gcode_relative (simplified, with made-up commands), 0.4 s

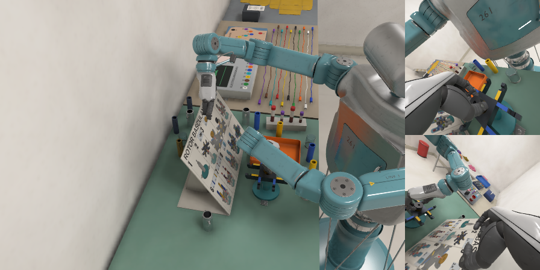R 546 -273 301, -1 0 -100, 45 89 -1, 24, tips 16 19 106, 17 74 108, 6 44 74. L 396 -123 131, -1 0 -100, 83 56 -1, 17, tips 30 -31 123, 24 -64 126, 5 -61 124. Base. Camera 825 560 1020, -21 -70 -68, -94 33 -6

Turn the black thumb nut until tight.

T2 G91 G1 X-0.3 Y0.5 Z0.6 A-0.2 B-0.1 C-10.7 S0.0
T2 M100 (thumb) 1.9 -0.3 -0.2
T2 M100 (index) -0.6 -1.2 -0.3
T2 M100 (middle) 0.1 1.4 -1.0
